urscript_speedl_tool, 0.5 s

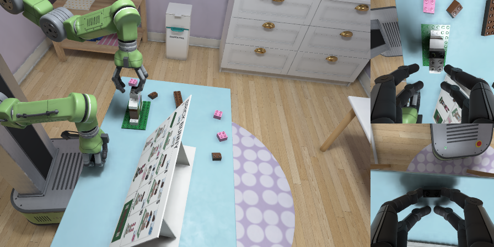R -252 760 484, 0 100 0, 0 0 100, 26, tips 18 -21 146, 18 21 146, -18 10 142, -18 -10 142. L -159 619 707, 0 98 -18, 100 0 -4, 45, tips 18 29 147, 18 -32 147, -18 -25 146, -18 25 146. Base. Camera 1498, 5 75 66, 100 -7 0

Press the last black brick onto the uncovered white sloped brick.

speedl(in_tool([-0.030, 0.058, -0.093, -0.02, 0.00, 0.46]), a=5) # right
rq_move(235) # right
set_thumb([0.000, 0.029, -0.019]) # right
set_index([0.000, -0.032, -0.028]) # right
set_middle([0.000, -0.028, -0.021]) # right
set_ring([0.000, 0.029, -0.020]) # right
speedl(in_tool([0.110, -0.186, 0.005, 0.01, 0.27, 0.08]), a=5) # left
rq_move(169) # left
set_thumb([0.000, 0.000, 0.000]) # left
set_index([0.000, 0.003, 0.000]) # left
set_middle([0.000, -0.002, 0.001]) # left
set_ring([0.000, 0.002, 0.001]) # left
set_base([0.000, 0.000, 0.000])
